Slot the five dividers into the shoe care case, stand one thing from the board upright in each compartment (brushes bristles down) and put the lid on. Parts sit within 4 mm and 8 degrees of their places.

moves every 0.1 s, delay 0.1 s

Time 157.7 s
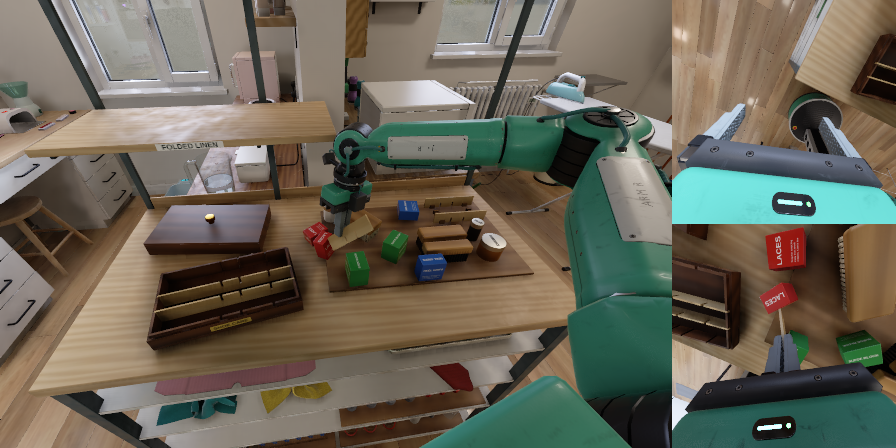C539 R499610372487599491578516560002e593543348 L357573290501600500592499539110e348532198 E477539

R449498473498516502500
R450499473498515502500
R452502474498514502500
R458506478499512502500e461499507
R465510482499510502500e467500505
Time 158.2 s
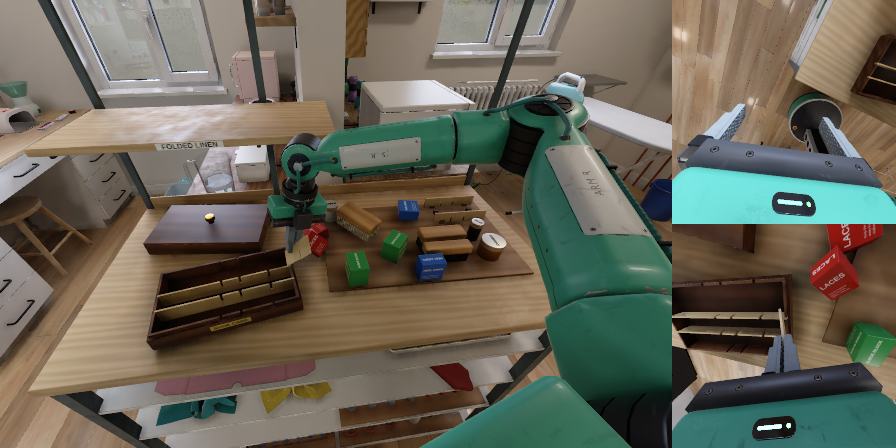C539 R473610358481598492591520537002e573540352 L357573290501600500592499539110e348532198 E477539

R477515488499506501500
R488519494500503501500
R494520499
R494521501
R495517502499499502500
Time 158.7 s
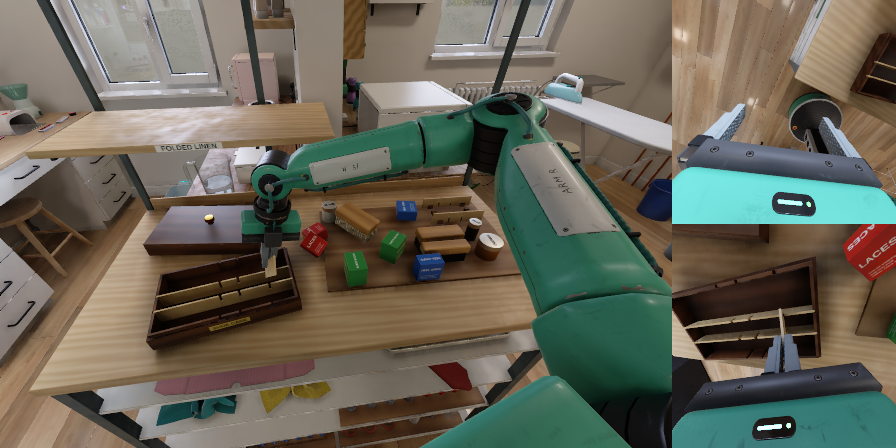C539 R464616355481598494593520529003e565543354 L357573290501600500592499539110e347532200 E477539

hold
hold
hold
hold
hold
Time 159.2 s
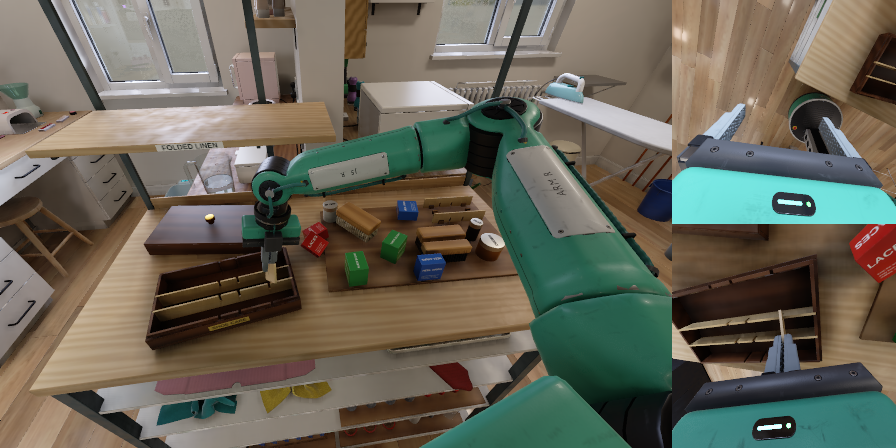C539 R464617355481598494594520529002e565542354 L357574290501600500592499539110e348532199 E477539

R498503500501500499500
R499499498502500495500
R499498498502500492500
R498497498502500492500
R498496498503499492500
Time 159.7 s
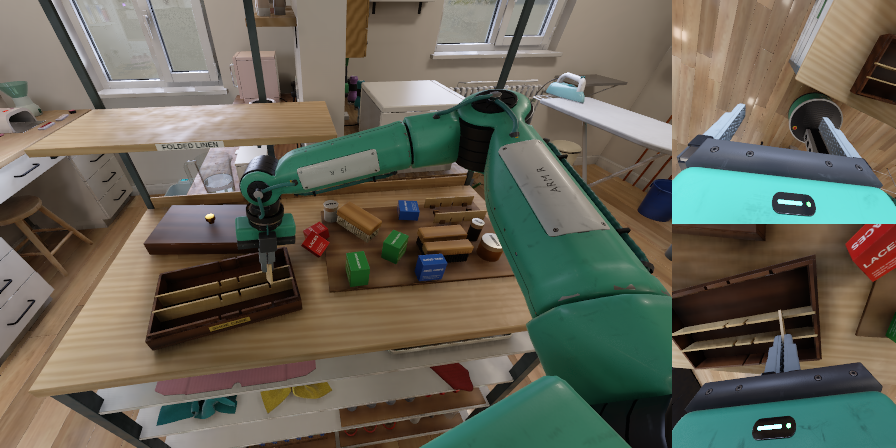C539 R464617353492600497595509529002e559539353 L357574290501600500592499539110e348532198 E477539

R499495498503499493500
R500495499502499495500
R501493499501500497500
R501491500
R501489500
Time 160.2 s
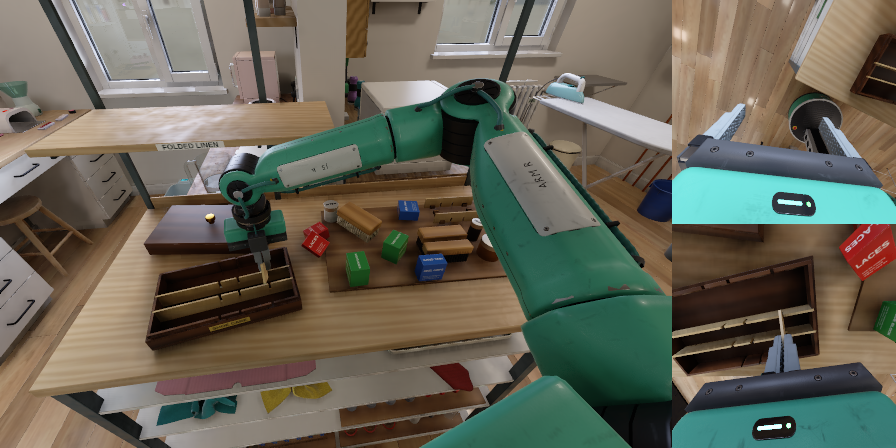C539 R463614353501600500596500529002e554536352 L357574290501600500592499539110e349532198 E477539

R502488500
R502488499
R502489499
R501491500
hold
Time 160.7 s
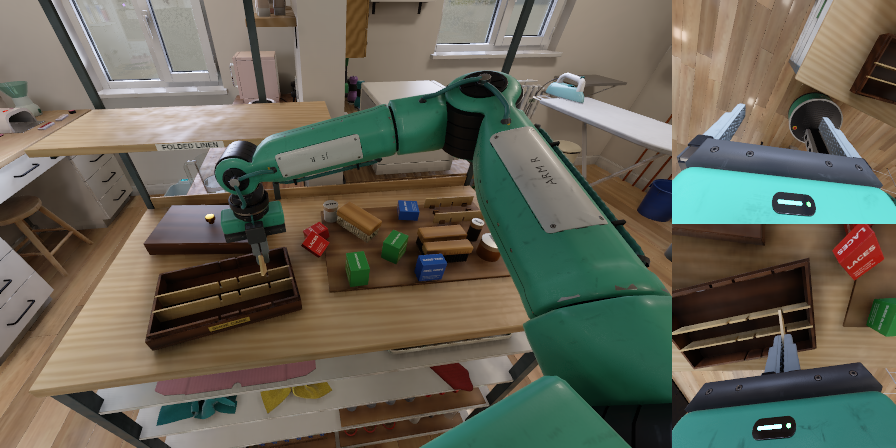C539 R463609353501600500596499529002e554533351 L357574290501600500592499539110e348532198 E477539

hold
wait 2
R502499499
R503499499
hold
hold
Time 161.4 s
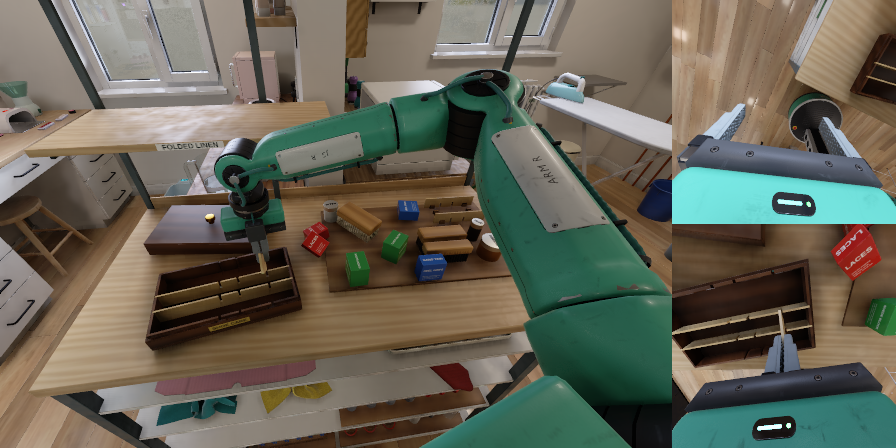C539 R463608353501600500596500529002e555533351 L357574290501600500592499539110e348532198 E477539

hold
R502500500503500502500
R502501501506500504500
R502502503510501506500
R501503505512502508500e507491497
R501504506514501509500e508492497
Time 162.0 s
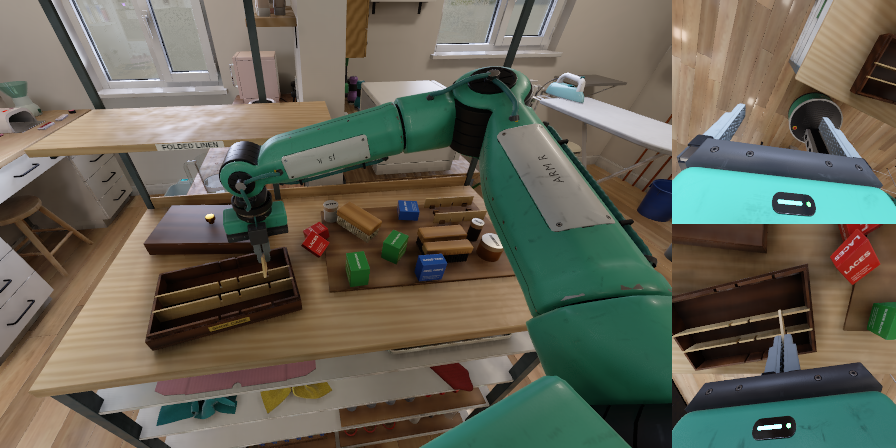C539 R463609354494599510596503528002e558531350 L357574290501600500592499539110e348532198 E477539

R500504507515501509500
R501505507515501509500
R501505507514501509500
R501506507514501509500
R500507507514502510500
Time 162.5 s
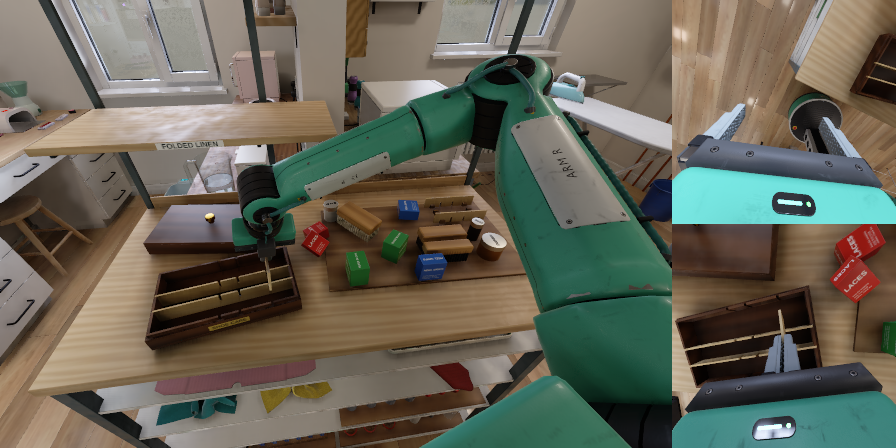C539 R463612358479591535595511528002e562529350 L357573290501600500592499539110e348531198 E477539

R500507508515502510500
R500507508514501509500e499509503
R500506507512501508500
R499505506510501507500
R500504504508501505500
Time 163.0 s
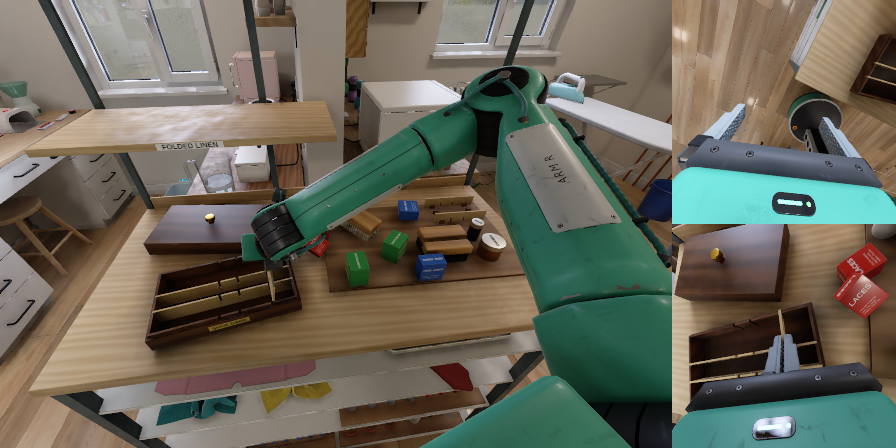C539 R462616362467576556594519529002e562534352 L357574290501600500592499539110e348532198 E477539

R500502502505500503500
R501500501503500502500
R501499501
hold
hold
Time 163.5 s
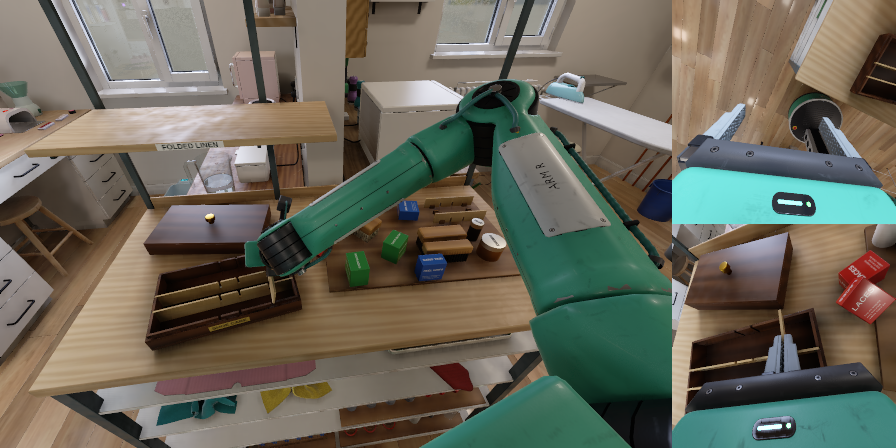C539 R461617364464570561593521530002e562537352 L357574290501600500592499539110e348532198 E477539

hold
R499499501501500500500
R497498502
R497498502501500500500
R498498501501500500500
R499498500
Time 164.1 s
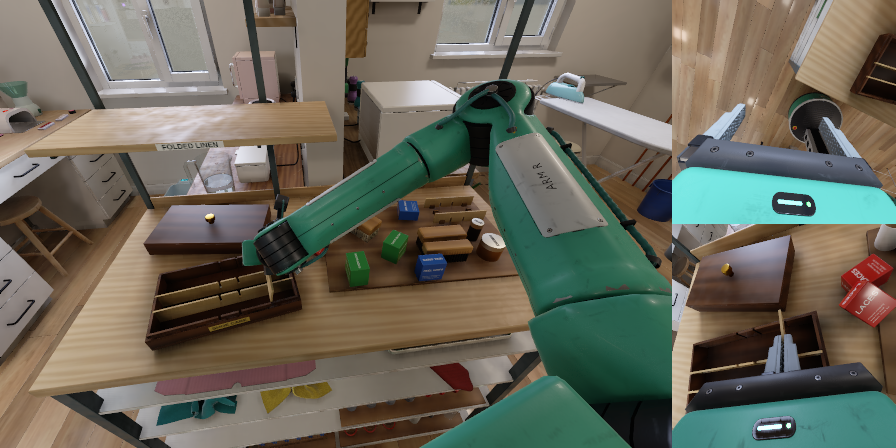C539 R460616365464569562593521531002e561537352 L357574290501600500592499539110e348532198 E477539

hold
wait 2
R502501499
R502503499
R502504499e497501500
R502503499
